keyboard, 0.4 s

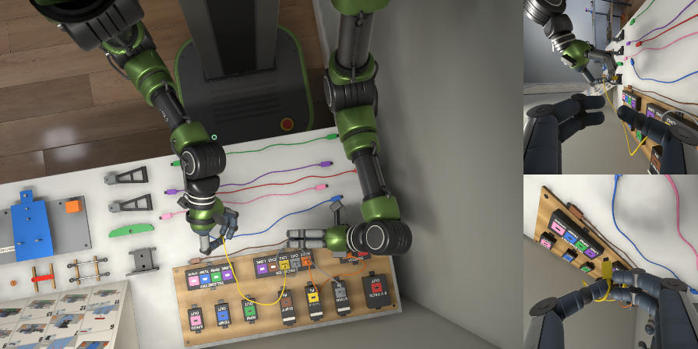R -80 1290 -53, 33 80 -50, 49 31 81, 2, tips 0 -11 129, 12 10 131, -12 7 130. L 64 1248 -52, -97 26 -2, 26 97 -5, 15, tips 0 17 130, 12 -15 130, -12 -15 130. Base. Camera 1401, 0 100 8, 100 0 0

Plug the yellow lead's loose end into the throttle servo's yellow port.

R> a50 f20 s3 i10 q9 j10 x2 thumb 0 1 -2 index 0 -1 -1 middle 0 -1 0 L> d4 r1 w1
